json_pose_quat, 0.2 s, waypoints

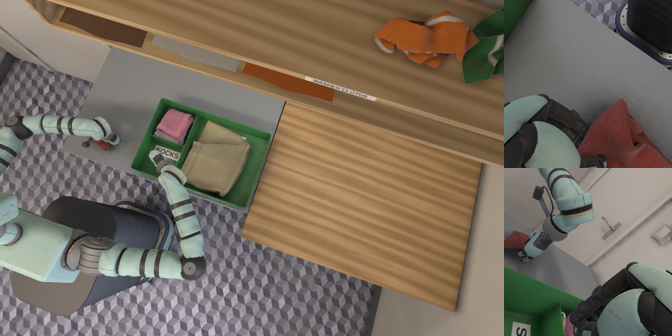R 457 -246 973, 17 26 -95, 52 79 31, 0, tips 10 36 103, 18 41 105, 3 42 106. L 481 64 820, 8 73 -68, 1 68 73, 9, tips 13 -31 103, 18 -52 104, 4 -53 104. Base. Camera 322 -680 2073, 19 7 -98, 34 -94 0
{"right": {"position": [0.457, -0.246, 0.973], "rotation": [0.045, 0.283, 0.946, 0.149], "gripper": 0.000, "thumb": [0.010, 0.036, 0.103], "index": [0.018, 0.041, 0.105], "middle": [0.003, 0.042, 0.106]}, "left": {"position": [0.481, 0.064, 0.820], "rotation": [0.034, 0.018, 0.916, 0.400], "gripper": 0.009, "thumb": [0.013, -0.031, 0.103], "index": [0.018, -0.052, 0.104], "middle": [0.004, -0.053, 0.104]}, "base": [0.000, 0.000, 0.000]}

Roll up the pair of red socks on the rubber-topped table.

{"right": {"position": [0.457, -0.245, 0.973], "rotation": [0.045, 0.287, 0.945, 0.148], "thumb": [0.009, 0.038, 0.102], "index": [0.018, 0.039, 0.105], "middle": [0.003, 0.041, 0.106]}, "left": {"position": [0.481, 0.060, 0.819], "rotation": [0.037, 0.014, 0.952, 0.303], "gripper": 0.037, "thumb": [0.013, -0.014, 0.104], "index": [0.018, -0.064, 0.106], "middle": [0.003, -0.064, 0.106]}, "base": [0.000, 0.001, 0.000]}
